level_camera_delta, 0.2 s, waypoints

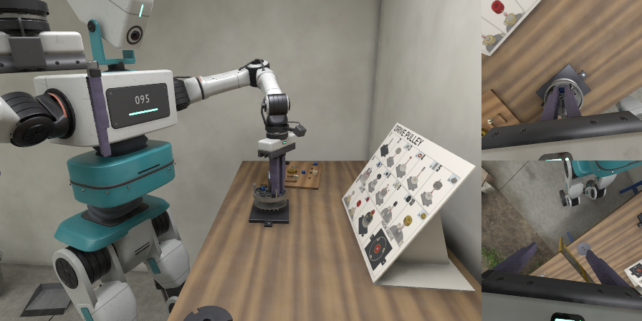R -275 112 419, 0 100 1, 82 -1 57, 128. L 97 368 864, 0 100 0, -65 0 -76, 15. Camera 1273, -1 30 95, 100 5 0

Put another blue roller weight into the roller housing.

R500500500 L500489500
